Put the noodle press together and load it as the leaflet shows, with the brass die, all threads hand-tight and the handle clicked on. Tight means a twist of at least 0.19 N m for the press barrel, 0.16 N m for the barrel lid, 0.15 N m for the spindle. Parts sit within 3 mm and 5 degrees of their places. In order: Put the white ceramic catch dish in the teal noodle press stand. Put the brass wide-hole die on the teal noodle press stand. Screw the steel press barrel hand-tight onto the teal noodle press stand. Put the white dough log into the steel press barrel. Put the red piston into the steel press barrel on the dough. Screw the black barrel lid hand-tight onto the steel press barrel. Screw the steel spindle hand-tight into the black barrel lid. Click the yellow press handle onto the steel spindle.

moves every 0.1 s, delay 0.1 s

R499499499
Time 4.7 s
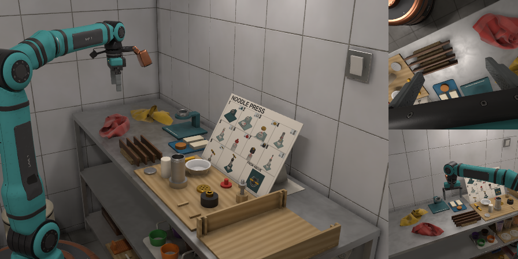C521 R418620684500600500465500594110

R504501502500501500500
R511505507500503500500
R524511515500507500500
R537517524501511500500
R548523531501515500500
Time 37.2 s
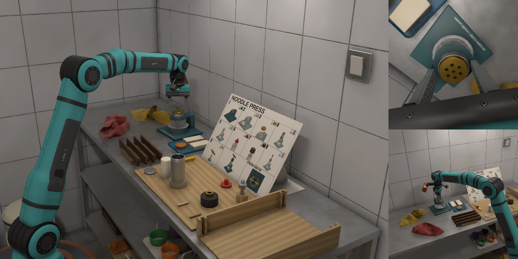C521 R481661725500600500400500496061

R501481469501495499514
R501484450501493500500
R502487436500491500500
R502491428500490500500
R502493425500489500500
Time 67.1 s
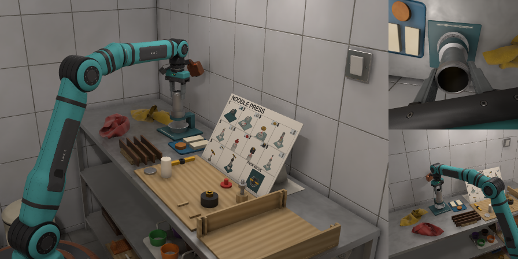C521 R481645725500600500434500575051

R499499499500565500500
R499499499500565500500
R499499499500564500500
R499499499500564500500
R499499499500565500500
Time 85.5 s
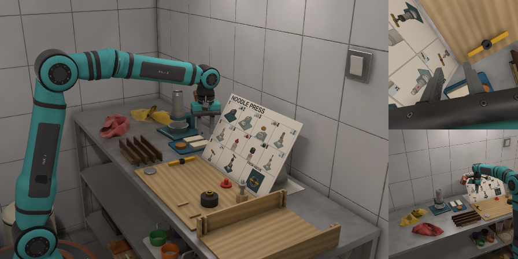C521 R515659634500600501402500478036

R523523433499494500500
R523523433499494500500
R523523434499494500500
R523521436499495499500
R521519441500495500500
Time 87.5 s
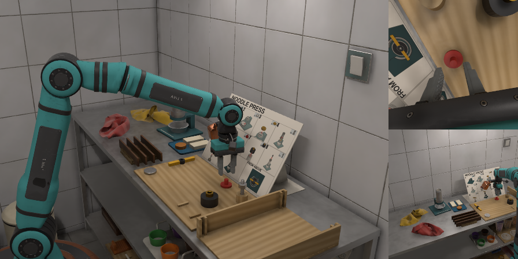C521 R531675590500600500406500466036

R499519500
R499517500
R499511500
hold
hold
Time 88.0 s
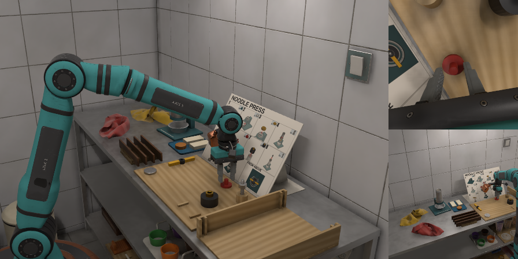C521 R531682590500600500406500466036

hold
R499498500500500500464
hold
hold
hold
hold
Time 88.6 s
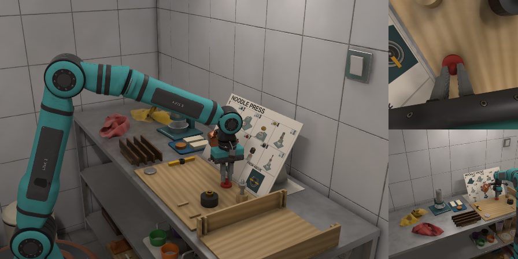C521 R531682589500600500406500466014

hold
R499491500
R499482500
R499475500
R499476500
R499484501
hold
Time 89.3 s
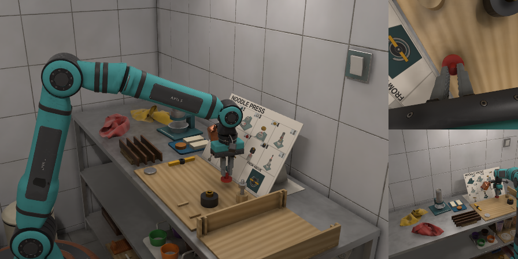C521 R531674589500600500406500466014

hold
hold
R496496508
R493493518
R487488534500499499500
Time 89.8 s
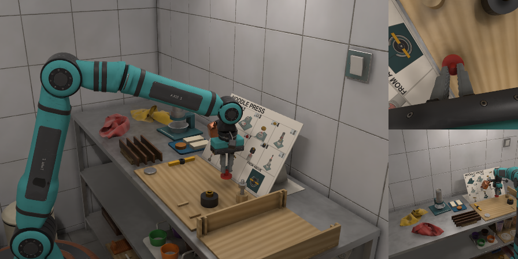C521 R530672592500600500406500466014

R482484547
R478479558501499500500
R477476563
R477474564501499500500
R476473564
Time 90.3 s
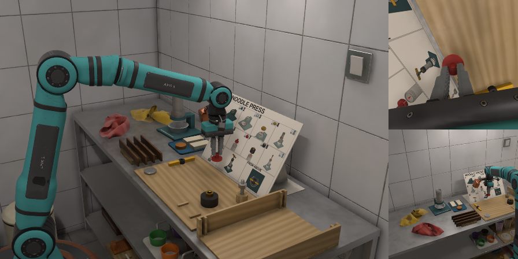C521 R521663617500600500406500465014

R476472564501499500500
R476472564
R477471563501498501500
R476471563
R476470563
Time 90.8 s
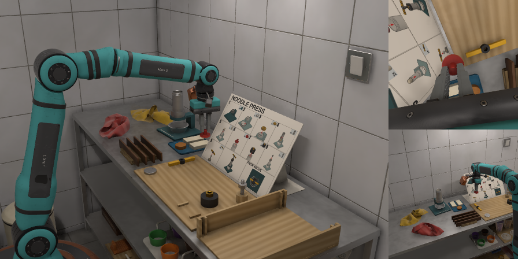C521 R510651647500600500407500463014

R477471563500499500500
R477471563
R477471563
R477471563501499500500
R477472563
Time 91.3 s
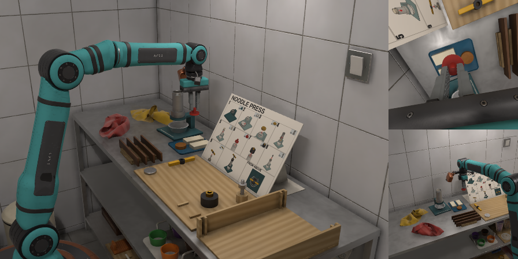C521 R499638676500600499408500462014

R477473563501498500500
R476473563
R476475563
R476478563
R477482562501499501500
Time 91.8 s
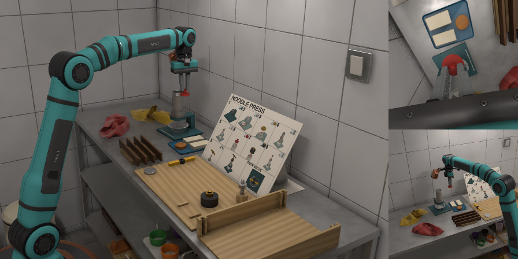C521 R488627706501600500408500460014

R479487558
R483493545
R488497531
R493499515
R497499505
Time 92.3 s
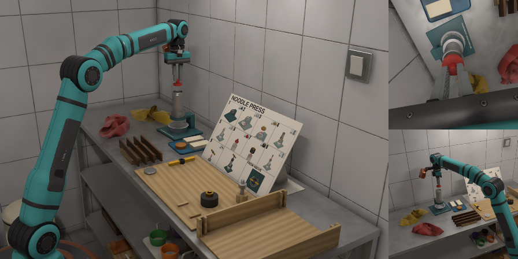C521 R481624725500600500409500459014

hold
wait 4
R500498498
R500498497
hold
R499498498
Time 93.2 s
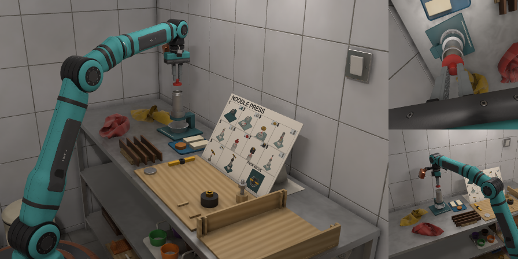C521 R481624725500600500409500459014

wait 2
R499506499
R500514499
R500519499
R500518499
R499517498
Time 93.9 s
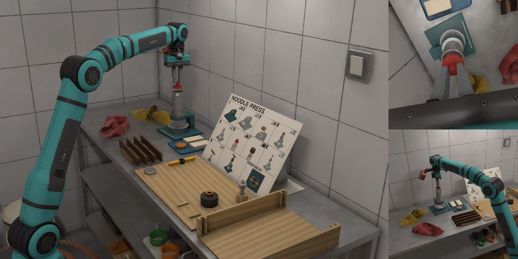C521 R481629725500600500409500459014

R499515498
R499514498
R499512499
R499508499499500500500
hold
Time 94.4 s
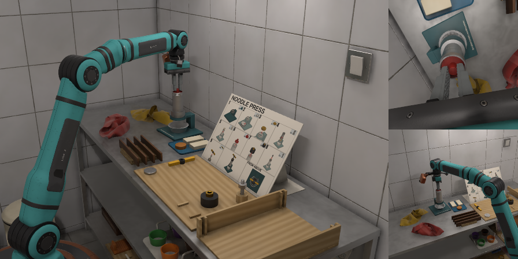C521 R481637725500600500409500459014

hold
hold
R500499498500500500514
hold
hold
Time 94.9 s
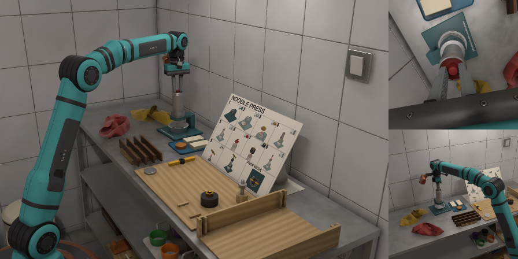C521 R481637725500600500409500459028

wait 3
R499491499500499500500
R500485496
R502484486501498500500
R504490472501497500500
R508498454500496500500
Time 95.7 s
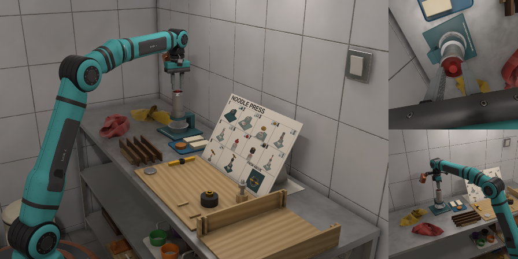C521 R482634722500600500409500457028

R511503440500495500540
R513508431500494500540
R513511428500493499540
R513513428500493499526
R513514428500493500500
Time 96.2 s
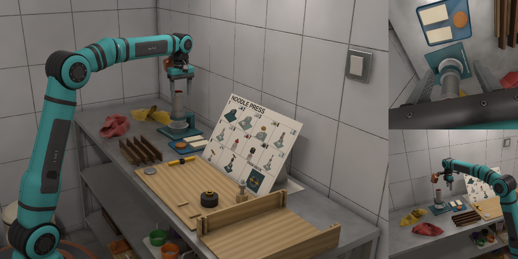C521 R487637694500600500414500449084

R513515428500492500500
R513515428499492500500
R513516428499492500500
R514516428499492500500
R514517428499492500500
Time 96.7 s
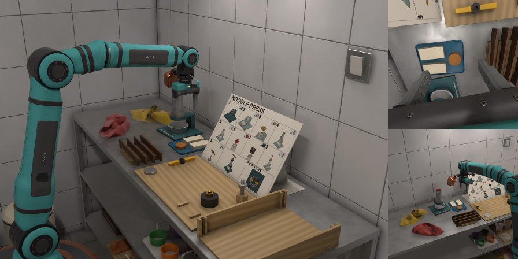C521 R494645662500600501421500439084

R513516428499491499500
R513517429499491499500
R513517429500492499500
R514518429500492500500
R514517428499492500500
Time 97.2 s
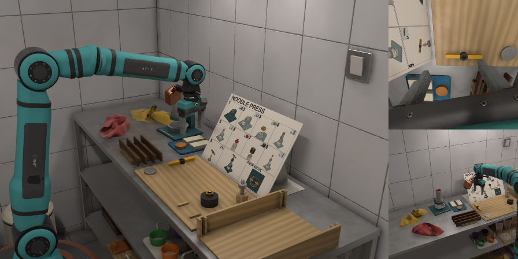C521 R500652632500600501429501429084

R514517428499492500500
R514517429499492500500
R513518429499492500500
R513518429499493500500
R514518429499493499500
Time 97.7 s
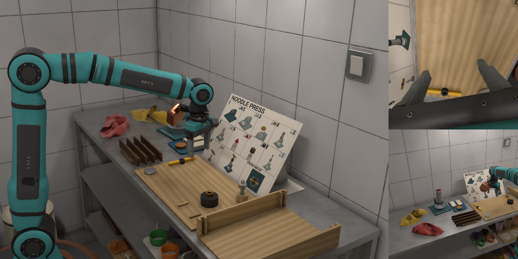C521 R507662596499600501440501420084

R514517429499494499500
R513516432499494499500
R512514437499495500500
R510511450498496500500
R507507465498497500500
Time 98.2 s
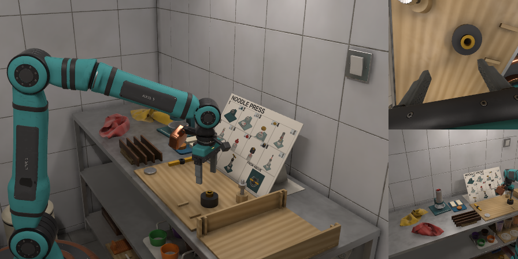C521 R513670566500600501449501414084

R504502482
hold
R500499499
hold
hold
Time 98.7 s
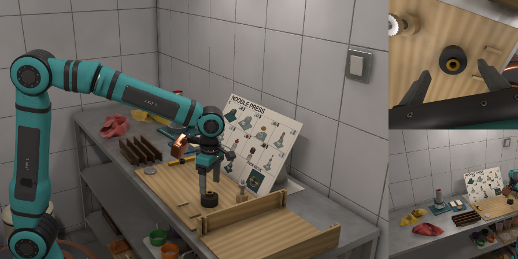C521 R515672559500600500450500413084

hold
hold
R499498502
hold
R499499502
R499499501
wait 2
R499505500
